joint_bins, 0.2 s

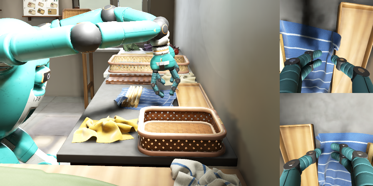R joints 126 48 -83 69 94 -85 -131, 660 -110 64, 15 -1 -99, -99 0 -15, 20, tips 0 -19 146, 12 18 147, -12 18 146. L joints 137 42 -104 62 -69 75 45, 671 82 66, 15 -1 -99, 99 -1 15, 20, tips 0 19 145, 12 -18 146, -12 -18 146. Torso joints 329. Base. Camera 609 -1269 391, -4 96 -27, 100 4 0

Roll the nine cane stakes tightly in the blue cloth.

135 136 125 150 136 124 144 46 128 128 128 128 129 128 128 129 128 140 140 119 156 135 127 140 47 128 129 128 128 128 128 128 127 128 127 128 128 128
